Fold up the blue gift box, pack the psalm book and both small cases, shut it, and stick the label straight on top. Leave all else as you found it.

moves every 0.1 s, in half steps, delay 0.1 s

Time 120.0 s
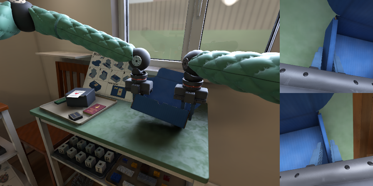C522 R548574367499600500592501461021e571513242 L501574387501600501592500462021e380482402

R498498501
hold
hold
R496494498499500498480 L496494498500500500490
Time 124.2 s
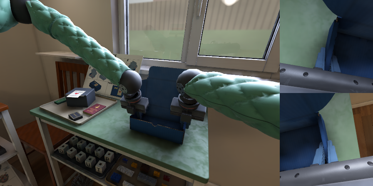C522 R548584364514593534592500461009e573519224 L500591387514593534592500461009e387475396

hold
R497504500497500503510
R497504500497500503505
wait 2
R500498500502500499500
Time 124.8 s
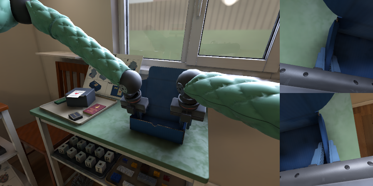C522 R548584364514593534592500461014e573520225 L500591387514593534592500461009e386476396

R503498507513500494500
R505500516527500489500
R507502518534500485500
R507502518536500484500
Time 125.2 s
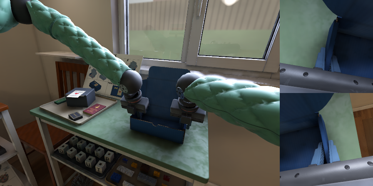C522 R549585366517589542592501461014e573521223 L501591387514593534592500462009e387476396

R505500519536500484500e500522484
R507498518534500485500
R502498512524500491500
hold
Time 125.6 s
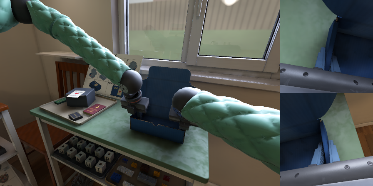C522 R550585370526574562592500461014e573526217 L501591387514593534592500462009e387475396

hold
R499496498499500498494
hold
hold
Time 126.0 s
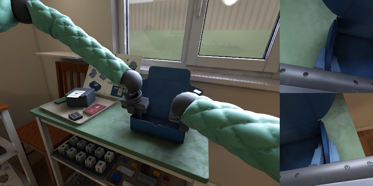C522 R550586371527571565592500461014e573527216 L501591387514593534592500462009e387475396

R497498500
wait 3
R497504500
R497512500
R497522500
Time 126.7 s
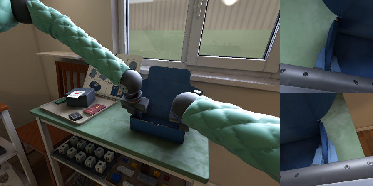C522 R551586370527571565592500461009e573527216 L501591387514593534592500462009e387475396

R497528500
R497530500
R497530500
R497528503
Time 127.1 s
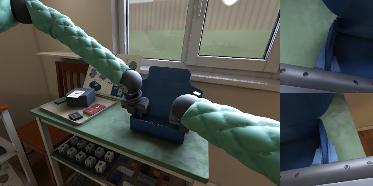C522 R551587370527571565592500462010e573528216 L501591387514593534592500462009e387476397

R497524503
R497516503
R497510503
hold
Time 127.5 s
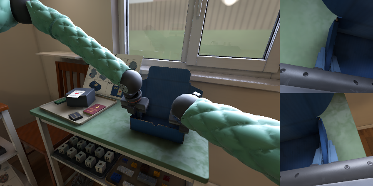C522 R550588370527573563592500462010e573528217 L501591387514593534592500462009e387476397

hold
L497506500498500501510
L497506500498500501505
hold
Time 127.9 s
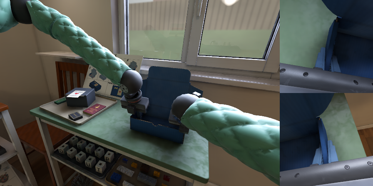C522 R550588370527573563592500462009e573528217 L501591387513593534592501462016e387476396

hold
hold
hold
L498496504507500497500
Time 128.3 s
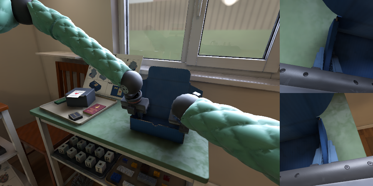C522 R550588370527573563592500462009e573528217 L501591387513593533592500462014e387476397

L500490510521502491500
L501484514533502487500e527472470
Re501508507 L501482514536500487500e534470465
L503478513536500487500e531488478
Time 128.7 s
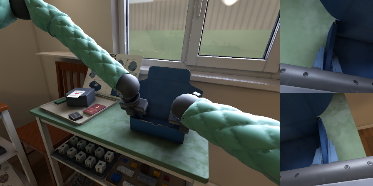C522 R550588370527573563592500462009e573528217 L501590389520586547592500461014e389472394

L503478513536500484500e522516498
R498508504 L502484512528500487500e513526507
L499492506515500493500e511520504
Le511512501
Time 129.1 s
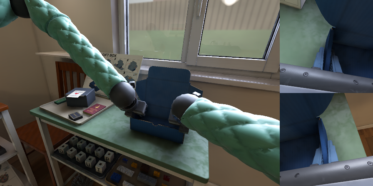C522 R550588370527573563592500462009e573527217 L502586391528572564592500461014e392471392

hold
L499496498500500500494
hold
L497498500
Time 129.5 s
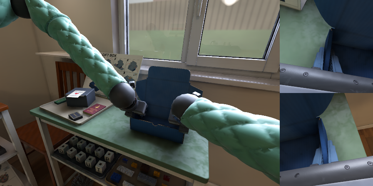C522 R550588370527573563592500462009e573527217 L502586391528571565592500461014e392471392

hold
hold
hold
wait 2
L499502498
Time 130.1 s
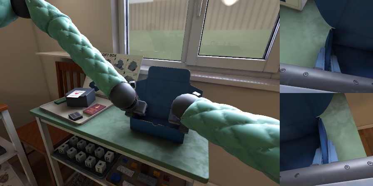C522 R550588370527573563592500462009e573527217 L502586391527571565592500461009e392471391

L499510498
L499518498
L499526498
L499528498
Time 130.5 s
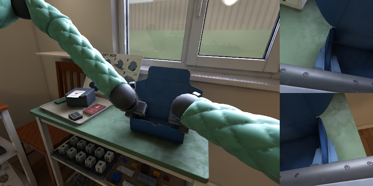C522 R550588370527573563592500462009e573527217 L502587391527571565592500462010e393472392

L497530500
L498528501
L498528501
L498522501
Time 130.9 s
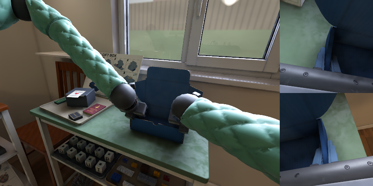C522 R550588370527573563592500462010e573527217 L502588391526573563592500462010e392474393

L500514503e516510495
L500510503
hold
hold
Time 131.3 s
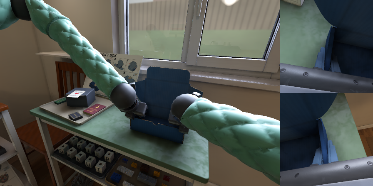C522 R550588370527573563592500461009e573527217 L502589391526574563592500462010e392473392

R498516501
R498522501
R498524501
R498522501
R500514503
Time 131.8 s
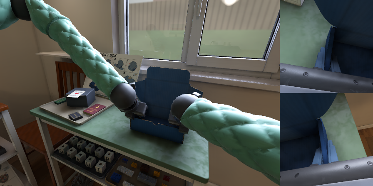C522 R550588370527573563592500461010e573527217 L502589391526574563592500462010e392473392

R500504503507502499522 L500510503507502497523
hold
hold
R500504503
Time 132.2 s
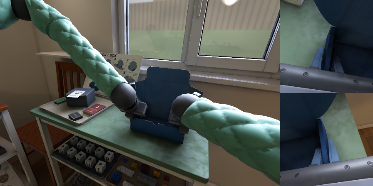C522 R550588370526573563592501461024e573528217 L502589391526574562592500462030e392473392

R500502503 L498506504
R500488503505500496500 L497490503
R498474501 L497474503
R498474501 L498474501
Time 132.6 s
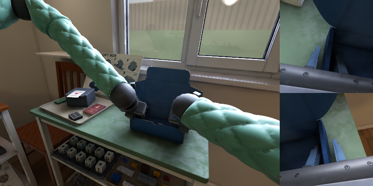C522 R551587371527572564592500461032e573528217 L502588391527573563592500461033e392473392

hold
L496494498
R496496498
hold
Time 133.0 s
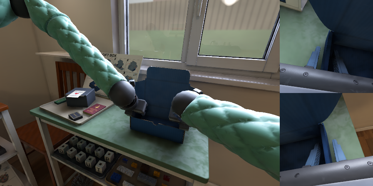C522 R550585371527571565592500461032e573527216 L502585391528571565592500461033e391471392

hold
L497498500
hold
L497498500
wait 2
R499480498 L497476500e503494495
R499462498 L497454500e495480491
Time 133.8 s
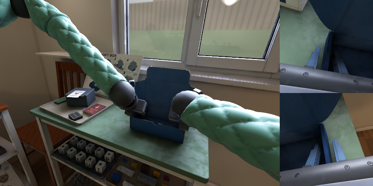C522 R550584370527571565592500461032e573527216 L502585391528571565592500461033e391471392

R497452500e499482506 L497440500e491476492
R497454500 L496442498501502502500
R498454501 L497442500499514506500
R499456498498500501500 L497446497496526511540
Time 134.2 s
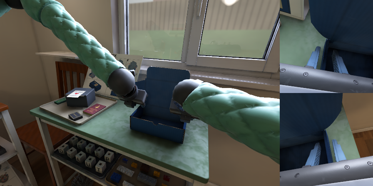C522 R550575370527571565592500461032e573523215 L502573391528571565591501459033e387464390

R499456498491500505500 L489448499493532513540e455478505
R501458494482500507500 L478452502494534515540e447476507
R507460492478500508500 L463466504494536515540e440488515
R515464490478500508500 L451480506494536515533e435498521
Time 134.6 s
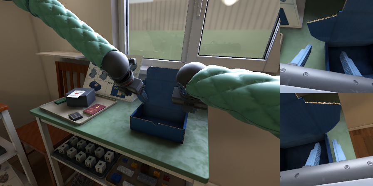C522 R551567370525577559592500461032e573520216 L499563391535577554579508439086e376457390

R523472487479500509500 L447494507494536515500e436506523
R530478483479500509500 L447500507494536515500e439510523
R532482482479500509500 L447504507494536515500e441514522
R533484481476500509500 L444502507494536515500e441516522
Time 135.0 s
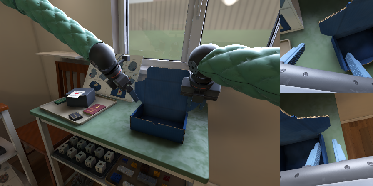C522 R557562367519586546592500461032e573515218 L489562393538583541559512420109e361456394

R533484481476500509500 L444504507493536516500e445520521
R533482481476500509500 L443502509493536516500e443522522
R532484482478500508500 L443504509494536515500e446528523
R533484481478500508500 L442504511494536515500e448532521
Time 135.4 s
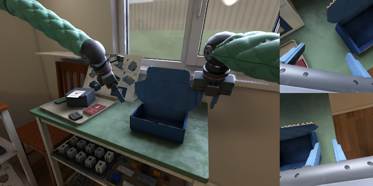C522 R564559363513594531592500461032e572512220 L477564395538589527534514407109e346457398

R533482481479500509500 L443506512494534515500
R533482481479500509500 L444506514494534515500
R535482482478500508500e497486538 L446504515494536515500
R535482482476500509500e496482539 L444504517495538517500
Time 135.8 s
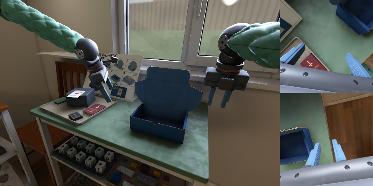C522 R572556359506598517592501462032e572510223 L466565398533593514508512401109e333463402

R533482481476500509500 L443506515495536517500
R531484481478500508500 L443508515493536516500
R518486488 L443504518493536516500e471536515
R505492496496500501500 L443504518494536515500e479530512
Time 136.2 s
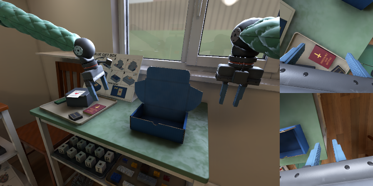C522 R579553355500600501592501462032e571507228 L454567402524597502480507402109e322470405

L443504515495536517500e483528511
L447504514494532515500e486530511
L465502510498522510500
hold
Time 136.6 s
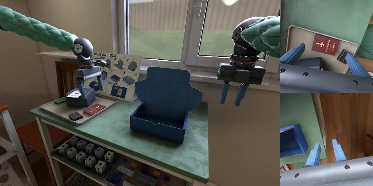C522 R579553355499600500592501462032e571507229 L444568405513599494456500410109e316475407

hold
hold
hold
hold
R496496498
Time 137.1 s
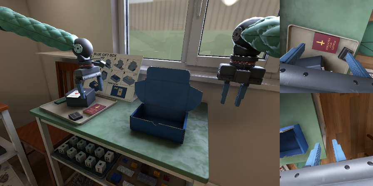C522 R579553355499600500592501462032e571507229 L443568406512599494455500411109e315475407

hold
hold
hold
L497532500
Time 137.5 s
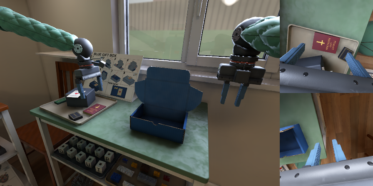C522 R579553355499600500592501462032e571507228 L443568406512599494455500411109e315475407

L496566498e525536518
L496582498e529540520
L497576500e529536517
L497558500e525534516
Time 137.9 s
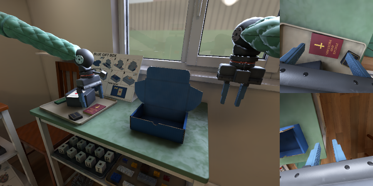C522 R579553355499600500592501462032e571507228 L443582406512599494455500411109e317480409

L496540498e520526512
L497522497
L499514498
hold
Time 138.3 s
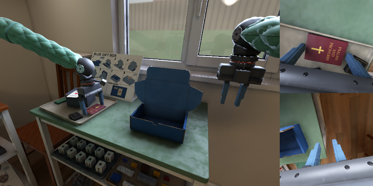C522 R579553355500600500592501462032e571507228 L443590405512599494455500411109e319484411

L497500500
L497498500500500500477
hold
hold
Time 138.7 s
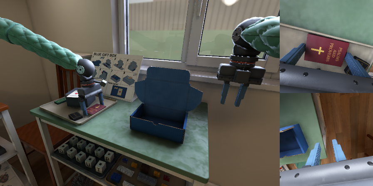C522 R579553355499600500592501462032e571507228 L443591406512599494455500411100e320485411

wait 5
L497496500
hold
hold
hold
L499484498
L499470498
L497444500e498484494
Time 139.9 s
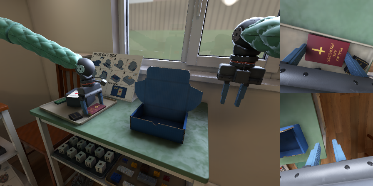C522 R579553355499600500592501462032e571507228 L443589406512599494455500411099e320484411

L497424500500496500500e494474489
L503414497500484500500e500468487
L511418494500472500500e512462486
L533432487500464500500e537460488
